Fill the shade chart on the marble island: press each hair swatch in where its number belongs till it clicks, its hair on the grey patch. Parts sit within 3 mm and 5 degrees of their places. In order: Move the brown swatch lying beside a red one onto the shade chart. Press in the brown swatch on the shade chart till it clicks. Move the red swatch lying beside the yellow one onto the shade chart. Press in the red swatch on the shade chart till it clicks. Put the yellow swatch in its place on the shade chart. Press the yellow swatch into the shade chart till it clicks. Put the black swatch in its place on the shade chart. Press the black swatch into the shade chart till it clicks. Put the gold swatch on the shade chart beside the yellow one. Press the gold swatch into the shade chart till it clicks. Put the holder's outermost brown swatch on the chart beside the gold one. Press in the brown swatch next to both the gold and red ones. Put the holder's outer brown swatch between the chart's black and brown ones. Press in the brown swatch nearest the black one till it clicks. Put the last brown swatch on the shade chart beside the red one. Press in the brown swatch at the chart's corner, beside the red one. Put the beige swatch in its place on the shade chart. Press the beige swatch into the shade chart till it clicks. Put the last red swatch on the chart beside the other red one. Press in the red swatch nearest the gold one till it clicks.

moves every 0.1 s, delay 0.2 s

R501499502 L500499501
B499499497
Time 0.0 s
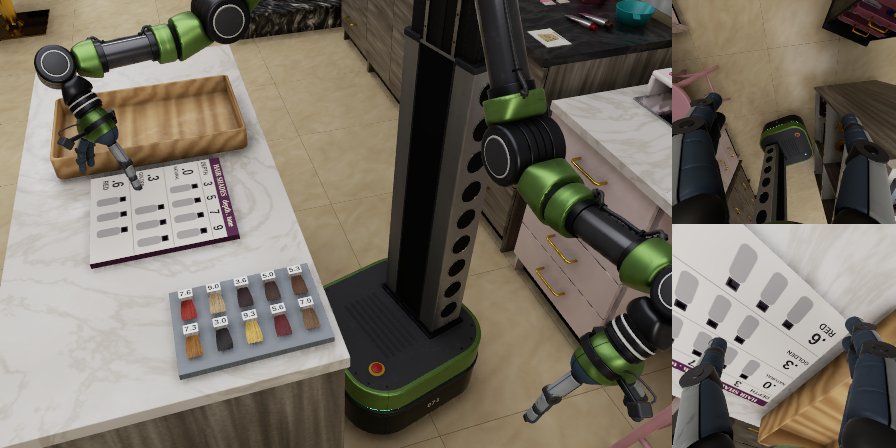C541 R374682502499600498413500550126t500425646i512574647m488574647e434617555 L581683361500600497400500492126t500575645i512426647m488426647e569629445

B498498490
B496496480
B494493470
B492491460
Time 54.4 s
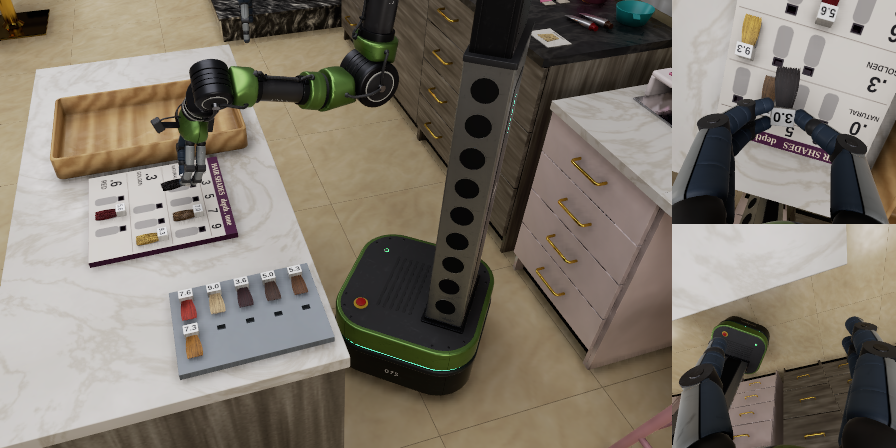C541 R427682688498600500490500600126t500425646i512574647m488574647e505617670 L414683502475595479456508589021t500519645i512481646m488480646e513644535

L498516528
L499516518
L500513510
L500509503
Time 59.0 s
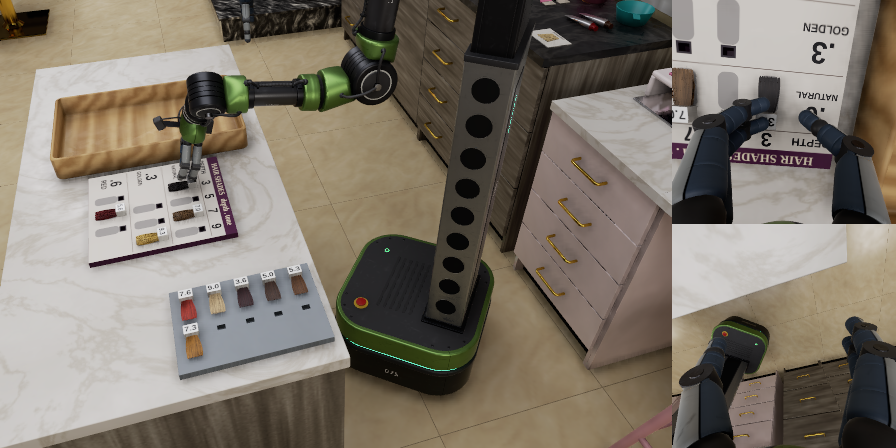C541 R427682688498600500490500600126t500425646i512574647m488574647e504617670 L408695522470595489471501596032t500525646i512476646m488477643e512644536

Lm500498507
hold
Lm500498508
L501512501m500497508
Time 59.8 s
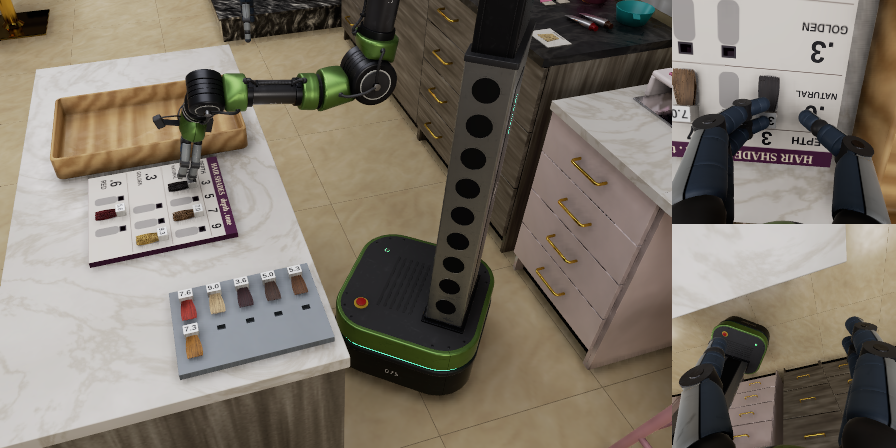C541 R427682689498600500490500600126t500425646i512574647m488574647e504617670 L408694523471595489471502596032t500525646i512476646m488476648e511644536

L510469467501486501500m500501498
L513476458501480501500m500501497
L512484453501478501500m500501498
L511491450501478501500
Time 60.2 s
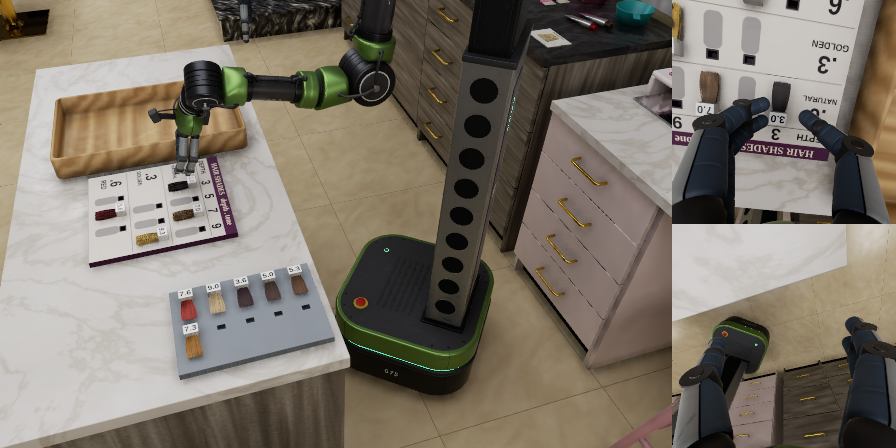C541 R426682688498600500490500600126t500425646i512574647m488574647e505618670 L408686517471595489463500593032t500525646i512476646m488475649e512645536

L510496449502478501500
L511498448502478501500
L512499448503478502500
L513499447503478502500
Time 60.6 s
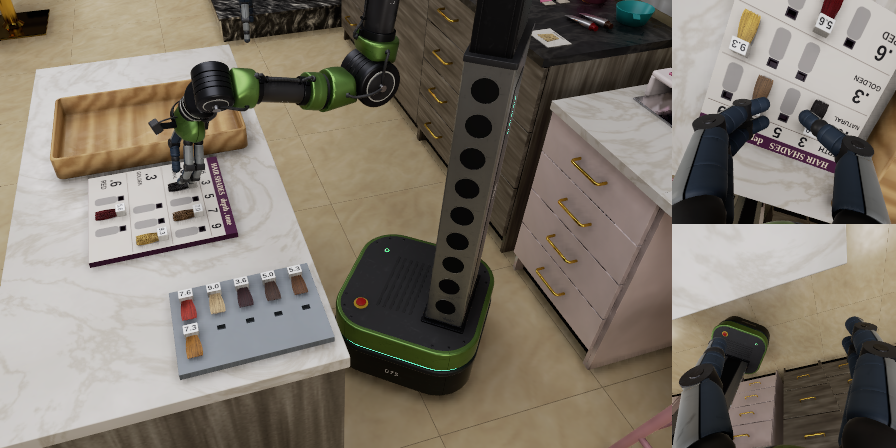C541 R427682688498600500490500600126t500425646i512574647m488574647e505617670 L412682499474595483440498580032t500525646i512476646m488476647e513644534

L513499448502478503500
L513500448502478502500
L512500449501478502500
L511499449500478501500
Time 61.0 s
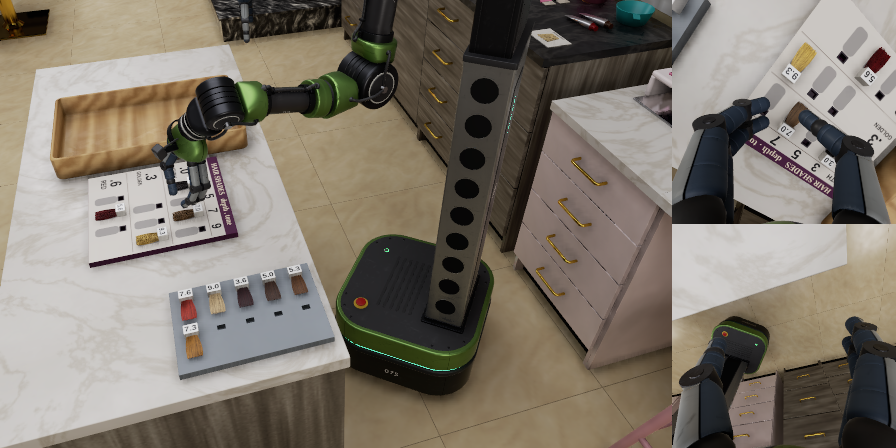C541 R427682688498600500490500600126t500425646i512574647m488574647e505617670 L416682481477595481421493561032t500525646i512476646m488476647e512644532

L511499451499478499500
L510499452499478498500
L510499453498478497500
L510499454498478496500
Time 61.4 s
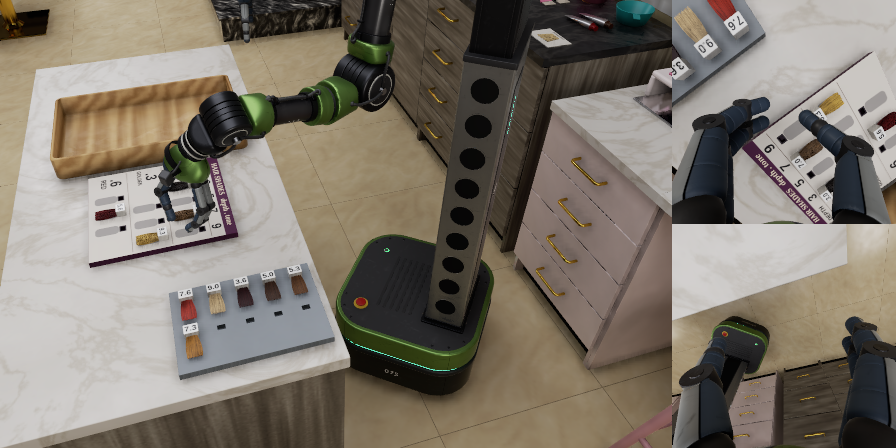C541 R427682688498600500490500600126t500425646i512574647m488574647e505617670 L420682462482595476408491537032t500525646i512476646m488476647e509643527

L510499455498479495500
L510499456498479495500
L509499456498479495500
L509500456498479495500
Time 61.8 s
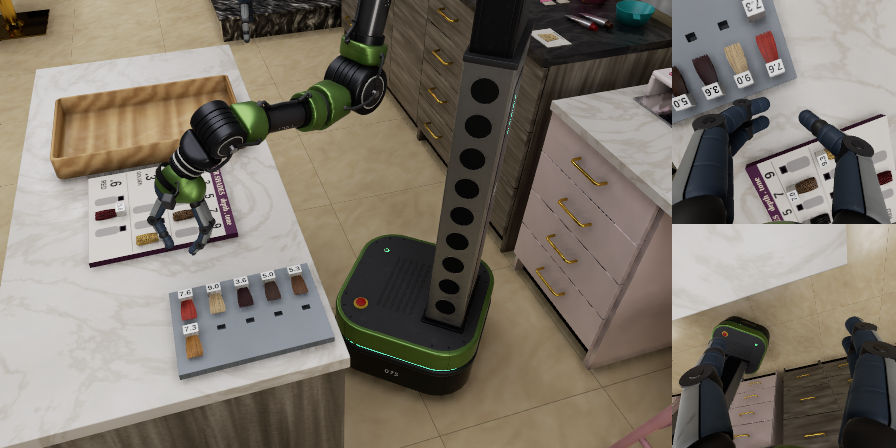C541 R427682688498600500490500600126t500425646i512574647m488574647e505617670 L423682445493596471401496511032t500525646i512476646m488476647e504641521

L510501455499479495500
L510504455499481496500
L510507456499484497500
L510511461499490499500
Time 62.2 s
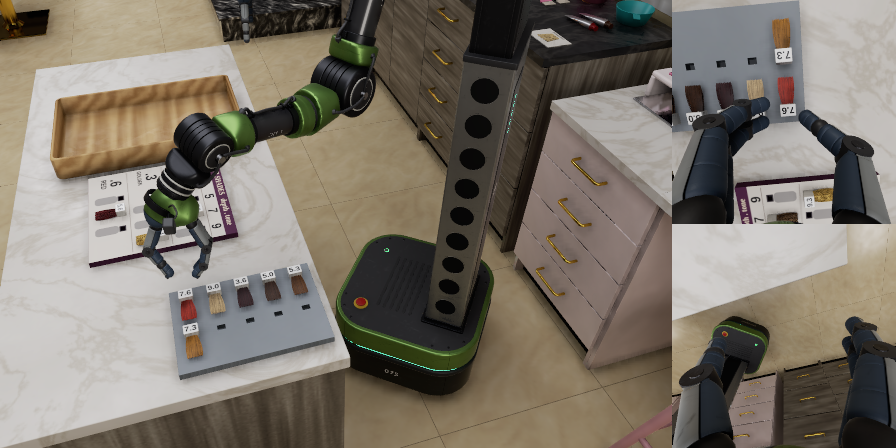C541 R427682688498600500490500600126t500425646i512574647m488574647e505617670 L426683429507595470401503485032t500525646i512476646m488476647e498637512

L509515468
L506516478500498500500
L504515488
L502511495
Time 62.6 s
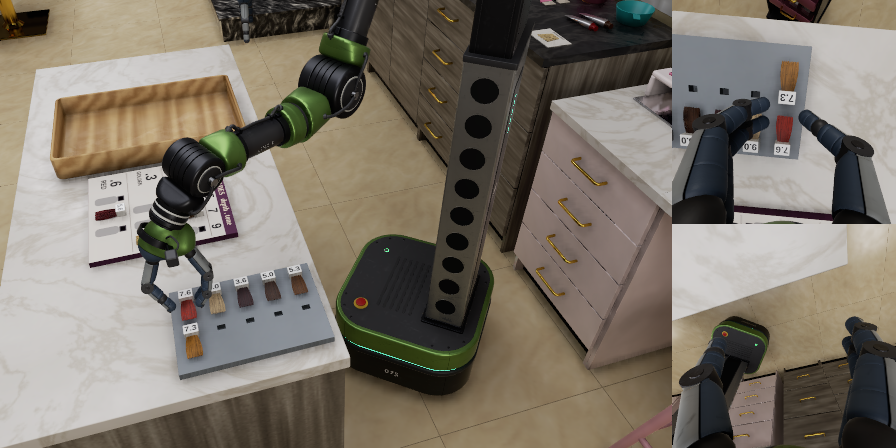C541 R427682688498600500490500600126t500425646i512574647m488574647e505617670 L429687415514595471405505471032t500525646i512476646m488476647e493632503

L502508499
L501504500
hold
L501500501
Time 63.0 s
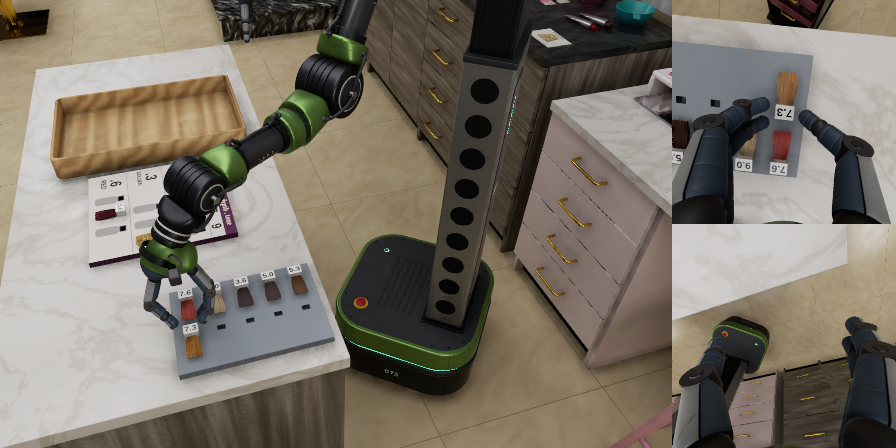C541 R427682688498600500490500600126t500425646i512574647m488574647e505617670 L430691411514595472405506470032t500525646i512476646m488476647e492631500

hold
hold
L501507501
L501515501
L501518501
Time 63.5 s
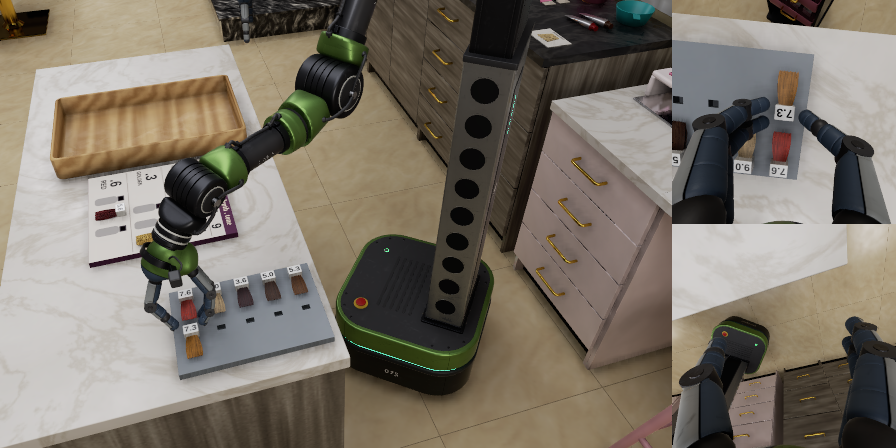C541 R427682688498600500490500600126t500425646i512574647m488574647e505617670 L430692411514595472405505470032t500525646i512476646m488476647e492631500

L502515500
L502509500
hold
hold
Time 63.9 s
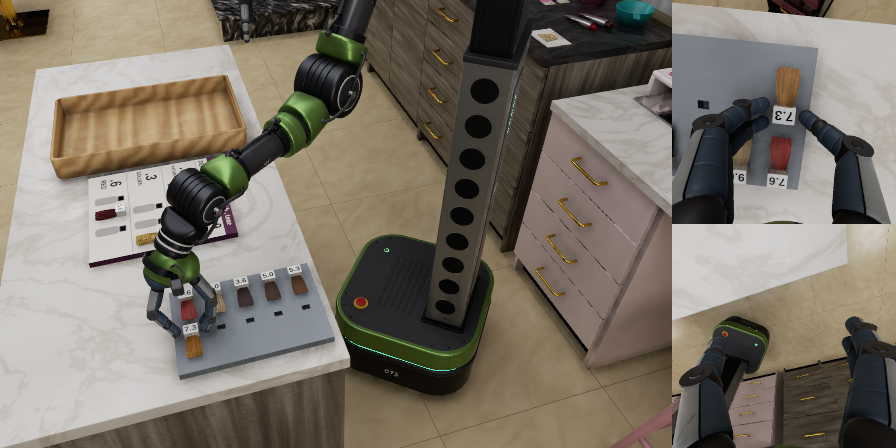C541 R427682688498600500490500600126t500425646i512574647m488574647e505617670 L430698411514595472405506470032t500525646i512476646m488476647e492630500

Lt500496500i500504500m500503500
Lt500495500i500505500m500504500
Lt500495500
L501501501t500496500i500504500
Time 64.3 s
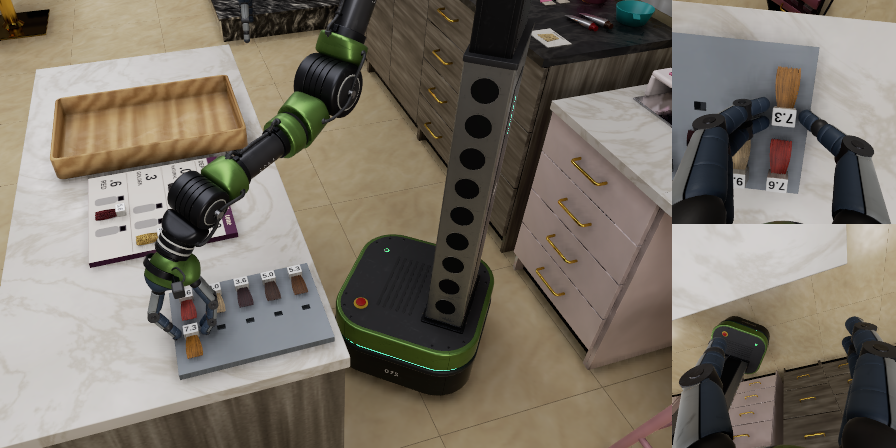C541 R427682688498600500490500600126t500425646i512574647m488574647e505617670 L430699411514595472405505470031t500525646i512477646m488477646e491630499

Lt500499500i500501500m500504500
Li500499500
hold
Lt500494498i500505498m500502499
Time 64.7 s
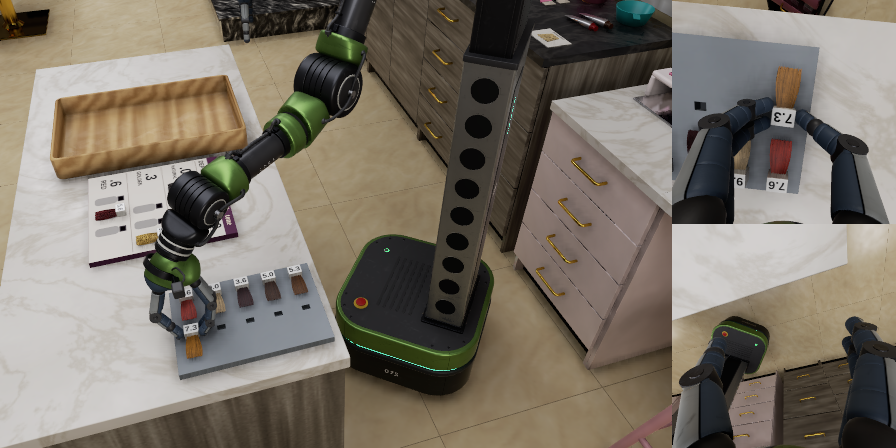C541 R427682688498600500490500600126t500425646i512574647m488574647e505617670 L430698411514595472405506470024t500520646i512480647m488478646e491630499

Lt500489496i500509497m500506498
Lt500486495i500511497m500509498
L502500501i500511497m500510498
L502495501t500489496
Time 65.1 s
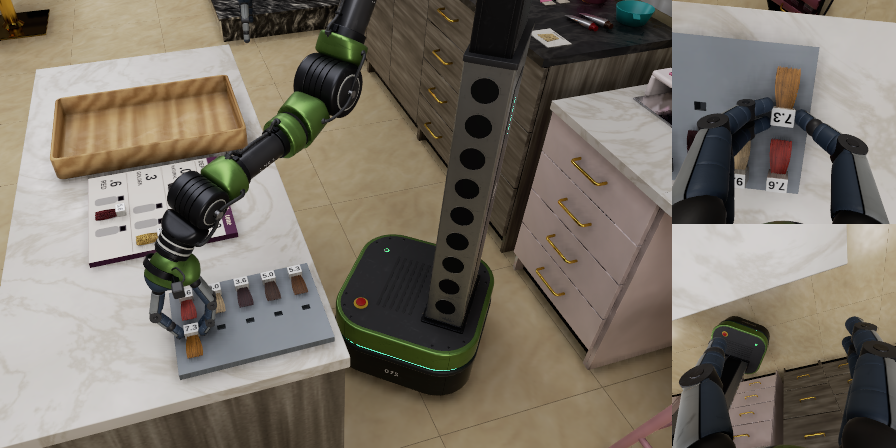C541 R427682688498600500490500600126t500425646i512574647m488574647e505617670 L430699411514595472405506470022t500519645i512480646m488479646e491630499

L502489501m500510497
L501481501t500491497i500510497m500508498
L501476501t500493498i500508498m500506498
L501480501
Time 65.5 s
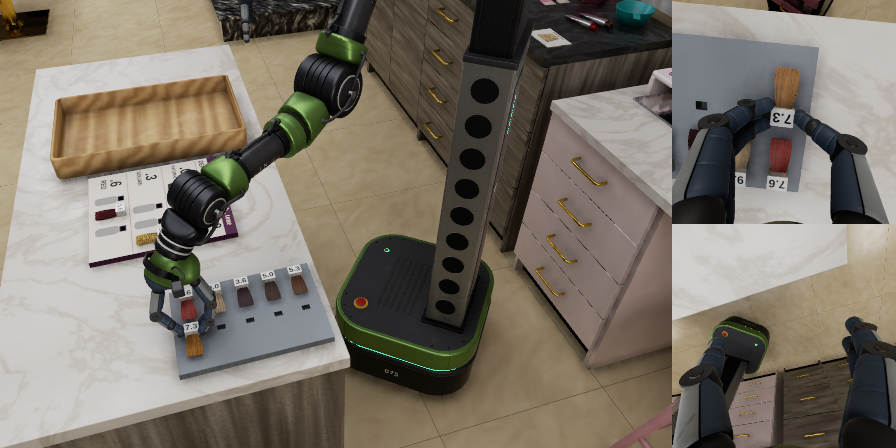C541 R426682688498600500490500600126t500425646i512574647m488574647e505617670 L430697411514595472405506470021t500518645i512480646m488480646e492630500

hold
hold
hold
L500490504500502500500
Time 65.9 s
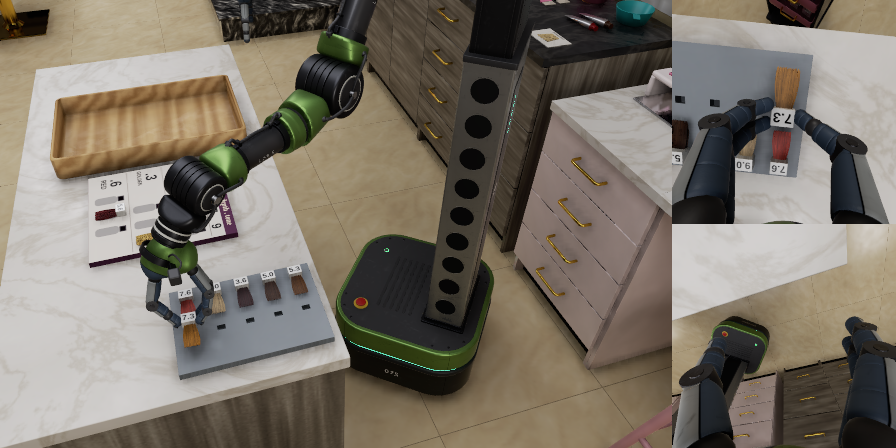C541 R427682688498600500490500600126t500425646i512574647m488574647e505617670 L430691411514595471405505470021t500518645i512481647m488480646e492631501

L498482510500505501500
L495478518500511501500
L493481526500516502500
L490486530500520502500
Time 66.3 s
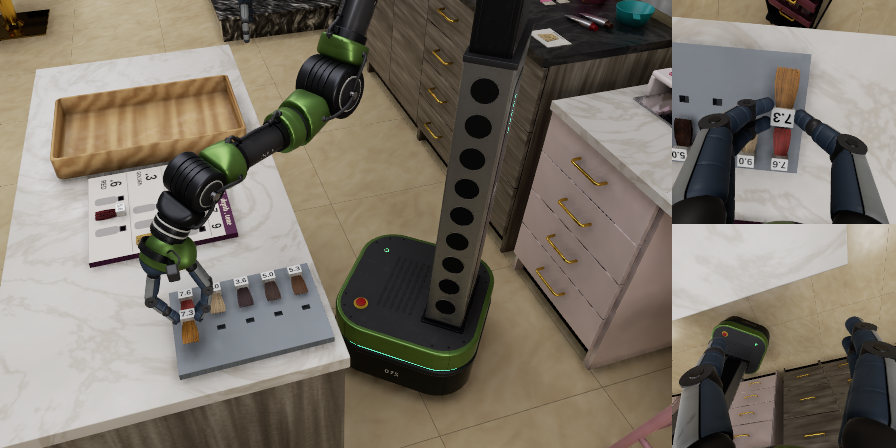C541 R426682688498600500490500600126t500425646i512574647m488574647e505617670 L429689412513595471404505472021t500518645i512481647m488480646e493631501

L489490533500522503500
L488493533500523504500t500491497i500509497m500507498
L489495534501523504500t500492497i500508497m500506498
L489497534501523503500t500491497i500509497m500507498
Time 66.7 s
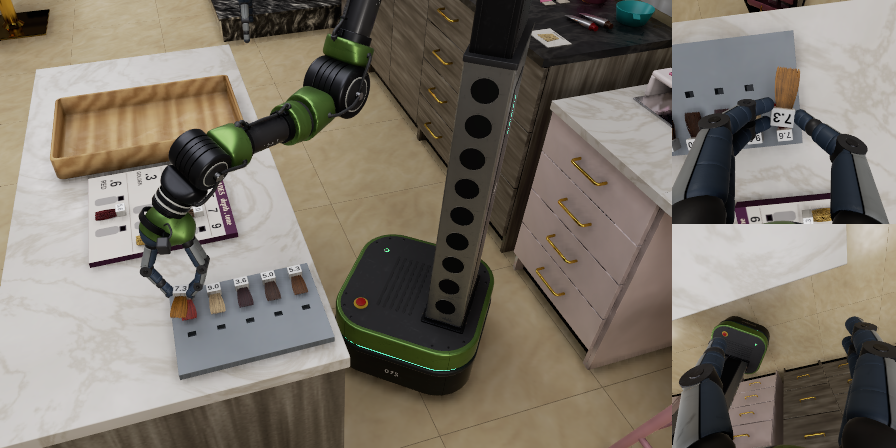C541 R427682688498600500490500600126t500425646i512574647m488574647e505617670 L426683422504595469400503494021t500518645i512481647m488480646e496635507

L489497535501523503500t500492497i500508497m500506498
L488499536500523502500i500507498
L487498536500523501500
L487499536500523500500
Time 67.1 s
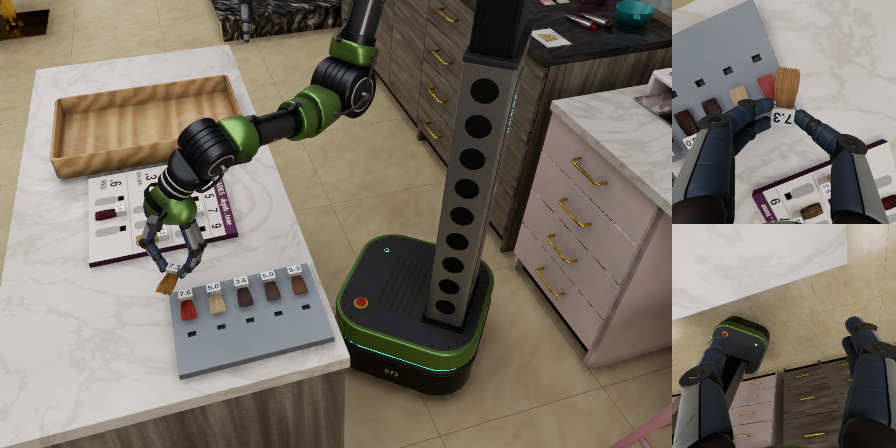C541 R427682688498600500490500600126t500425646i512574647m488574647e505617670 L421682434492595470403499522021t500518645i512481646m488480646e499638512

L487499536499523499500
L487500538499523498500
L487499538498522498500
L486499538498522497500
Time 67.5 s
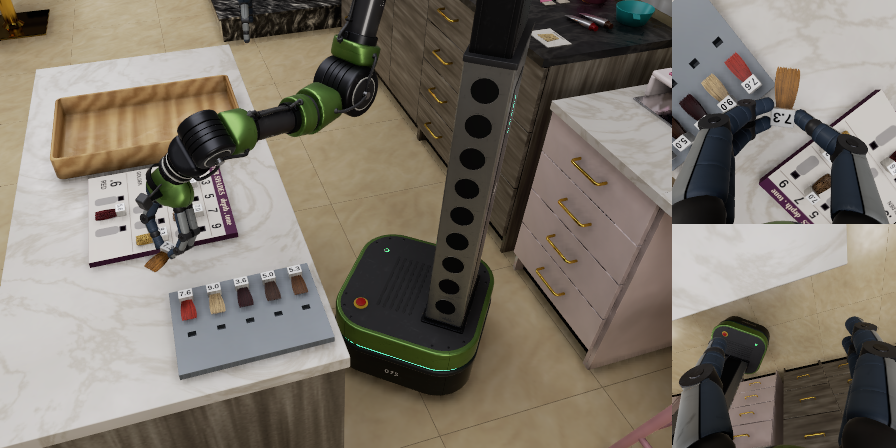C541 R427682688498600500490500600126t500425646i512574647m488574647e505617670 L416682447483595473413499549021t500518645i512481646m488480646e500639516

L486499538498522497500
L486500538498523497500
L487500538498523498500
L487501537498523499500
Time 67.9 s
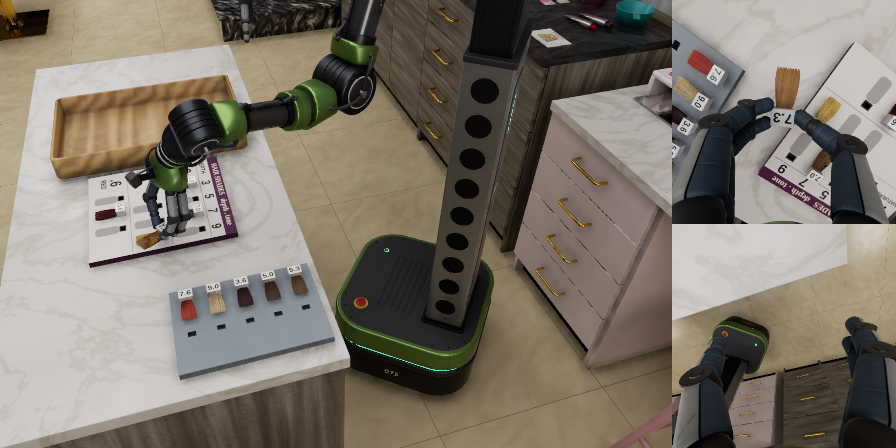C541 R427682688498600500490500600126t500425646i512574647m488574647e505617670 L410682461479595475429503571021t500518645i512481646m488480646e499640519

L487502536499523499500
L488505534500521500500
L488507532500519500500
L490512529500513500500
